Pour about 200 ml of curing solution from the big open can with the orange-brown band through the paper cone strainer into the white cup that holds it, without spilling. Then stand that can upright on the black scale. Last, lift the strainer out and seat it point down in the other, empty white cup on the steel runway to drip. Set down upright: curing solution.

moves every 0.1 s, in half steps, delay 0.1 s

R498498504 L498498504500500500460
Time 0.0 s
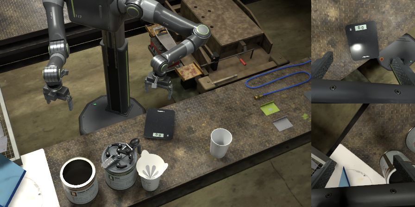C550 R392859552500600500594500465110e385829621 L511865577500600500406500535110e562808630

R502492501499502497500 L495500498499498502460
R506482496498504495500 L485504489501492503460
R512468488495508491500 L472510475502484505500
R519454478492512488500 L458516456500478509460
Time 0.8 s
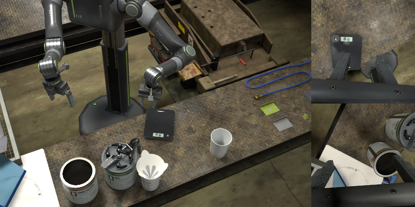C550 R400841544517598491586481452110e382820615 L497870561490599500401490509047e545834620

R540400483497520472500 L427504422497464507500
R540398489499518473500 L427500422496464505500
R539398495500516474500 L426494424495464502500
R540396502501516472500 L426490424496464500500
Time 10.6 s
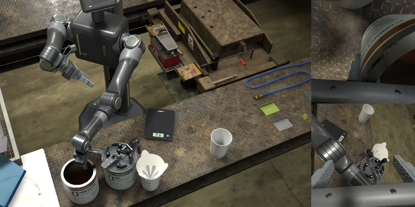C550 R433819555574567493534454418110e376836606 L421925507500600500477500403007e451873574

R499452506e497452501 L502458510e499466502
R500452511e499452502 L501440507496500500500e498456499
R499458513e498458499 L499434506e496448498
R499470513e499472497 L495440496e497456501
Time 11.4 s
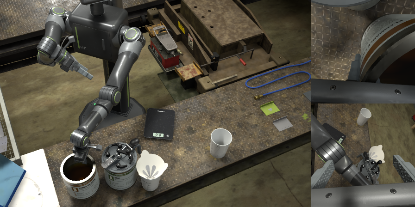C550 R433807555574567493534454418110e376824606 L421916509501600505477505403007e451861574

R498496510 L496478498483500504500
R497494512 L498476499481500503500
R498490510 L497472501
R499480508e500476500 L496462500488500503500e493460495
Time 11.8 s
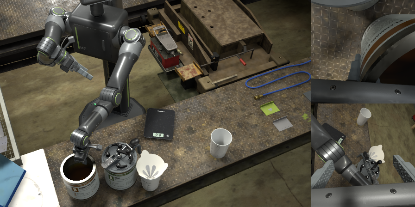C550 R433806555574567493534454418110e375824606 L421916508501600503477503403007e452864575

R499466508e500464500 L496450498485500504500e495446496
R500456511e500456500 L496436498e499448497
R500450511e499448502 L497428501e499448497
R500442509e499438502 L498424504e497444497
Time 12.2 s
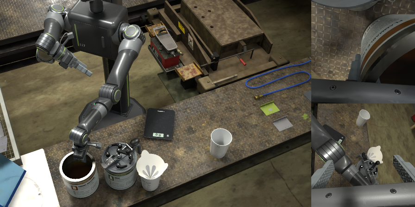C550 R433800554574567493534454418110e375817606 L421909508502600503478503403007e451856575

R499442508e499436502 L498424504e500444496
R498446510e499442502 L497428501482500505500e499444497
R498452510e499450502 L497436501e497446497
R499456508e500452500 L498440504e497444497
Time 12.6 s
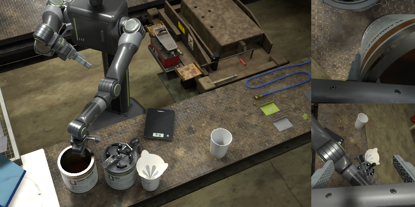C550 R433788555574567493534454418110e375805606 L421897508501600503478503403007e452846575

R499454508e499450502 L499436506e497442497
R500454511e499450502 L498436504483500504500e497444497
R500452511e499450502 L498436504e497442497
R500454511e499450502 L499438506e497442497
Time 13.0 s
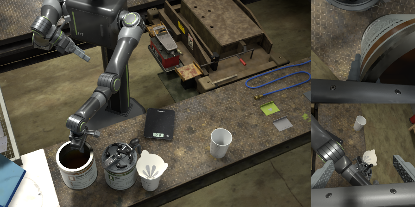C550 R433778554574567493534454418110e375795606 L421887508501600502478503403007e452836575

R498452510e499450502 L499436506e497440497
R498454510e499450502 L498436504e497440497
R498454510e499450502 L498436504e497440497
R500460511e500456500 L500442504e497442497
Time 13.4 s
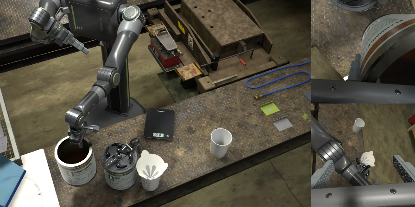C550 R433768554574567493534454418110e375785606 L421877508501600503478503403007e452826575

R500468511e498466499 L499452506e495446496
R498480510 L499464506
hold
R499496508
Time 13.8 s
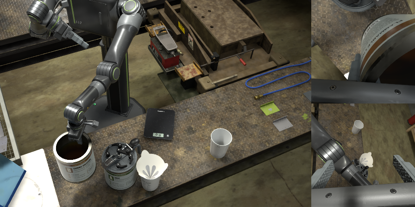C550 R433762555574567493534454418110e375779606 L421870508501600501478501403007e452821576

hold
hold
hold
L499476502
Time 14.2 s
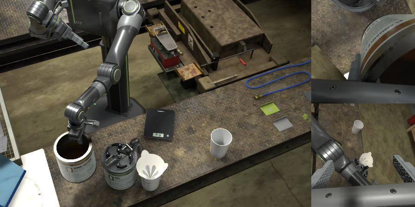C550 R433762554574567493534454418110e375779606 L421871508501600501478501403007e453822576

L500474500488502503500
L503468497486504503500
L509462495486504503500
L517454492488506503500
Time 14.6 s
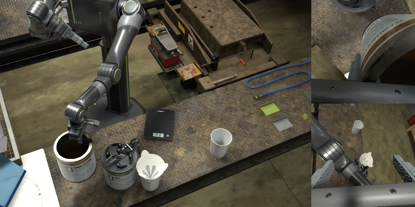C550 R433762554574567493534454418110e375779606 L422870508500600501476501403007e453822576

L524444491488510503500
L532434486486512503500
L543428482485514504500
L552424481488518503500
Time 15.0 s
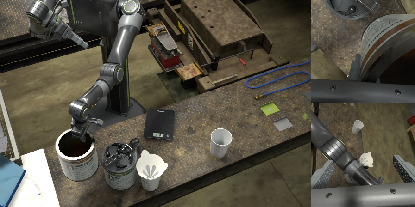C550 R433762554574567493534454418110e375779606 L428862505500600500469501405007e457819574

L559420480488520503500
L570420480488520503500
L578422482488522503500
L585428485488522503500
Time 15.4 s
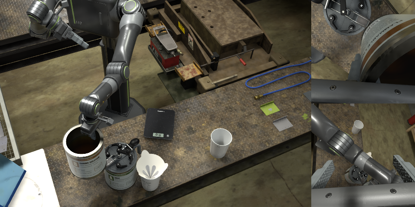C550 R433762554574567493534454418110e375779606 L442850501500600501455501411007e465813570

L588436488490522502500
L593444493490520502500
L596450496490520502500
L598458501493518501500
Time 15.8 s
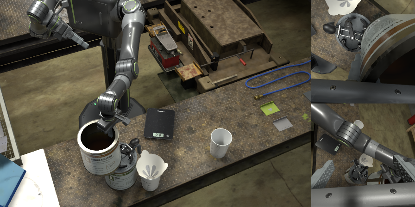C550 R433761554574567493534454418110e375779606 L462840497502600501439502420007e476806567

L600466506496516500500
L600474511494516499500
L600480515495516498500
L600486522497514497500
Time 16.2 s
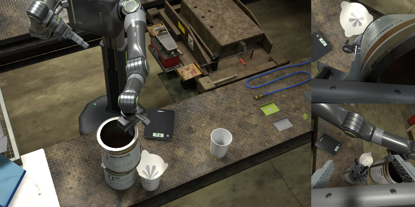C550 R433761554574567493534454418110e375779606 L486837497506600503429507430007e488804567

L601490524499512497500
L597496527499512497500
L596500531500512496500
L594504535501512494500
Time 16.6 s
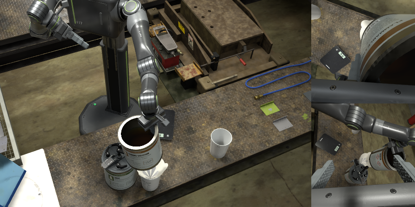C550 R433761554574567493534454418110e375779606 L509838501514599507422515439007e500805569

L595506537501510492500
L592512540502508490500
L585516541505508489500
L573518543507508488500
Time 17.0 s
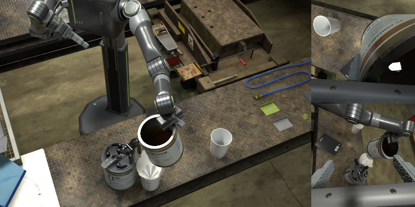C550 R433761554574567493534454418110e375779606 L531844507526596511420528447007e511811574

L563518541506508487500
L547520538506506487500
L533520534505504489500
L518518530504504491500
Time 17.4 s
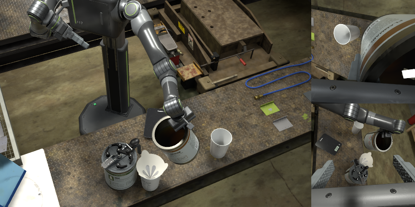C550 R433761554574567493534454418110e375779606 L547852515541590517422544455007e518818579

L508516526504504491500
L499516522504502491500
L491516520504502491500
L486514518503502493500
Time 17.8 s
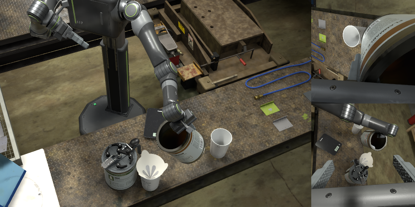C550 R433761554574567493534454418110e375779606 L551860519551583521426555461007e518825582

L485512515503502493500
L484506512502502495500
L486502511502500496500
L487496510502500501500
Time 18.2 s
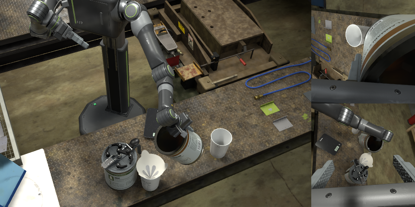C550 R433761554574567493534454418110e375779606 L549866521558578524431563465007e515830583

L489488506
L491484505
L493484506499500502500
L495484507501500503500
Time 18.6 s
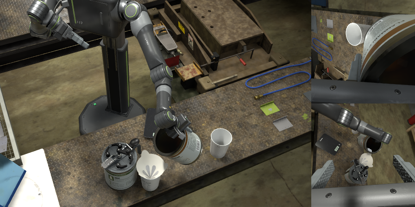C550 R433761554574567493534454418110e375779606 L548868522559577525431564466007e514831583

hold
hold
hold
L492484508499500502500
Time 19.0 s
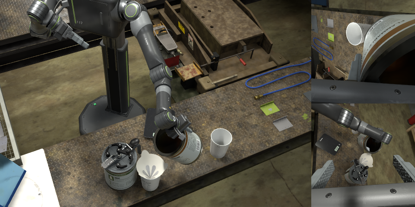C550 R433761554574567493534454418110e375779606 L549868521559576526431565467007e513830582

L491484505501500503500
hold
L492484503497500501500
L492486503498500499500
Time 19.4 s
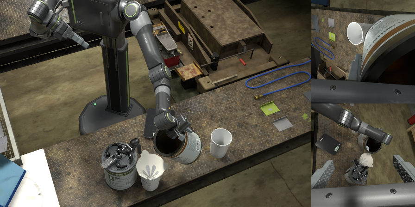C550 R433761554574567493534454418110e375779606 L548868521559576528432566468007e512830581

L492486503501500498500
L490484502501500498500
L488484501501500498500
L488484503502502496500
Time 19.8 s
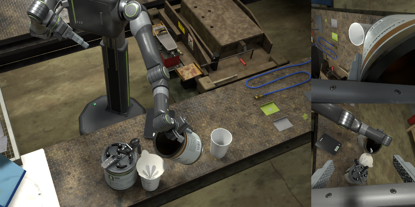C550 R433761554574567493534454418110e375779606 L548868520562573529434569469007e509829580

L489484506502500496500
L490484507502500496500
L489482506500500496500
L489482506500500496500
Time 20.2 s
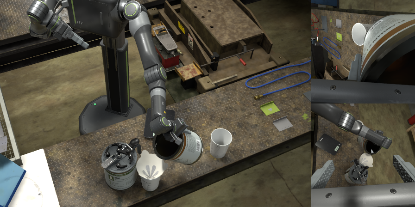C550 R433761554574567493534454418110e375779606 L547868520566568531438573471007e506828578

L490482507502500496500
L492482508501500498500
L492482509
L492480509
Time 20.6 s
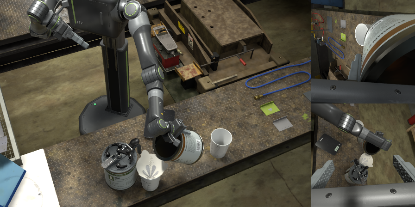C550 R433761554574567493534454418110e375779606 L547868519569565532441576473007e503827577

L493482510498500499500
L493482510
L492484509500500500500
L492482508
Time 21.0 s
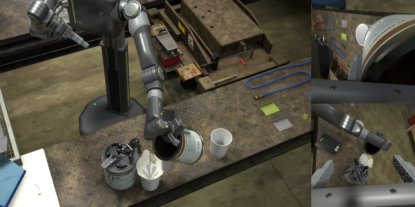C550 R433761554574567493534454418110e375779606 L547868519570564532442577473007e503827577

hold
hold
hold
hold
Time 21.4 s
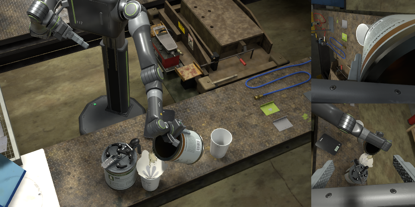C550 R433761554574567493534454418110e375779606 L546868519570564533442577473007e502826576

L493482510498500499500
hold
hold
L493484510499500502500
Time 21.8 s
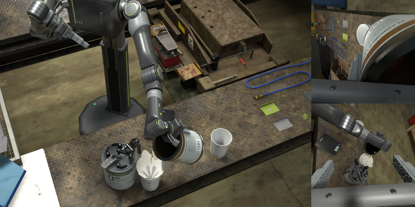C550 R433761554574567493534454418110e375779606 L546867519570563533443578473007e502827576

L493482510
hold
hold
L493482510
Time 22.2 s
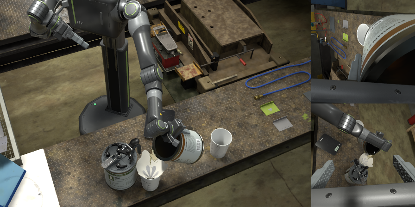C550 R433761554574567493534454418110e375779606 L546867519570563533443578474007e502826576

hold
L493482510498500499500
L493484510
L493484510499500502500
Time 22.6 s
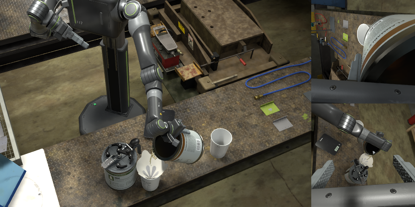C550 R433761554574567493534454418110e375779606 L546867519571563533443578473007e502826576

hold
hold
hold
hold
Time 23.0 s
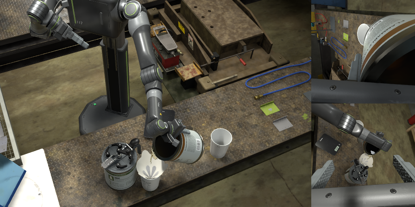C550 R433761554574567493534454418110e375779606 L546867519571563533443578474007e502826576

hold
hold
hold
L493486510
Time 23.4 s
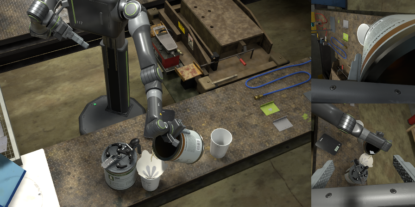C550 R433761554574567493534454418110e375779606 L546867519571563533443578474007e502826576

hold
hold
hold
hold
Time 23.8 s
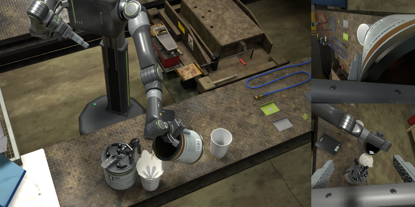C550 R433761554574567493534454418110e375779606 L546867519571563533443578474007e502826576

hold
hold
L493482512
L492482509
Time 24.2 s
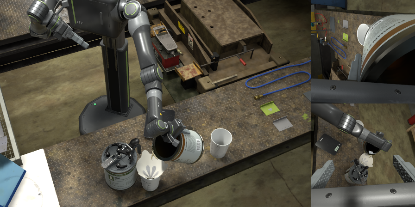C550 R433761554574567493534454418110e375779606 L546867519571563533443578474007e502826576

L493482510498500499500
hold
hold
hold
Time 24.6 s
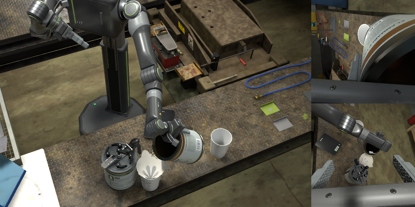C550 R433761554574567493534454418110e375779606 L546867519571562533444579474007e502827576

hold
hold
L493484510
L492484509
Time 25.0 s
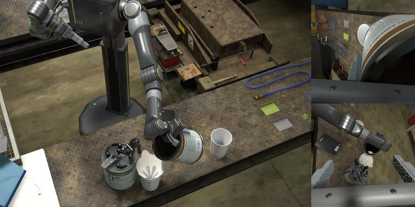C550 R433761554574567493534454418110e375779606 L546867519571562533444578474007e502827576

L492482509499500502500
hold
L495484511
hold
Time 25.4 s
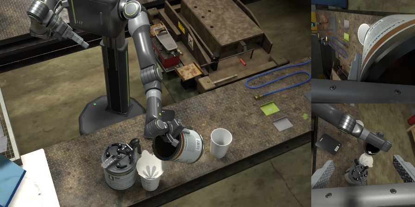C550 R433761554574567493534454418110e375779606 L546866519571562533444579474007e501826576

hold
hold
hold
hold
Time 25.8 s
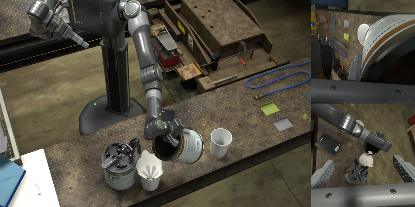C550 R433761554574567493534454418110e375779606 L546867519571562533444578474007e501826576

hold
hold
hold
L495488511497500503500
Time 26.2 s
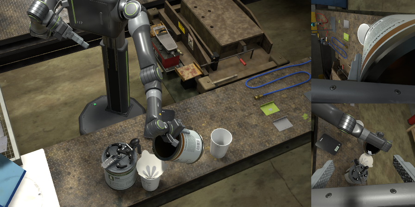C550 R433761554574567493534454418110e375779606 L546867519571562533444578474007e501826576

L497494512495500507500
L501492513493500510500
L501490513495500511500
L501488512494500513500
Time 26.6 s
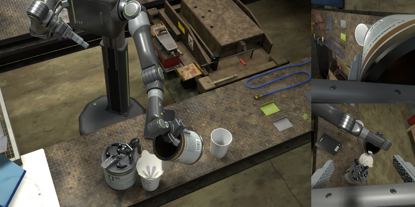C550 R433761554574567493534454418110e375779606 L547868519568566532441575472007e504828577

L500486511492500514500
L498482510493500510500
L496484509496500505500
hold
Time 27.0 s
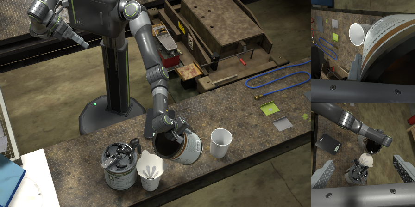C550 R433761555574567493534454418110e375779606 L548868520562573529434569470007e509828579

hold
L492484508498500504500
hold
hold
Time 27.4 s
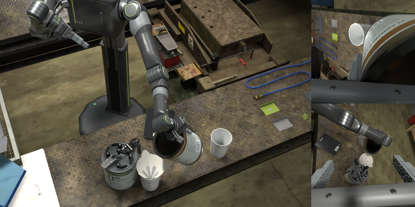C550 R433761554574567493534454418110e375779606 L548868520562573529434568469007e509829579

L496484509497500503500
L497486512496500505500
L504488517497500507500
L508490521495500511500
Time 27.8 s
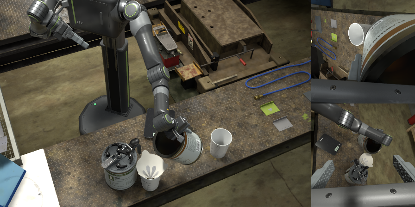C550 R433761554574567493534454418110e375779606 L548868521561574528433567469007e510829580

L517496527493500512500
L521502533493502512500
L522508540494502515500
L519512546493502516500
